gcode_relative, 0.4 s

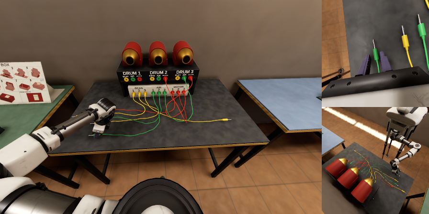R 636 330 822, -4 49 -87, 100 6 -1, 27. Base. Head -4 44. Camera 252 -5 1378, 72 -5 -69, -6 -100 0

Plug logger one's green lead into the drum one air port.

G91 G1 X-0.6 Y4.8 Z-8.9 A0.0 B0.1 C-0.2 S27.3
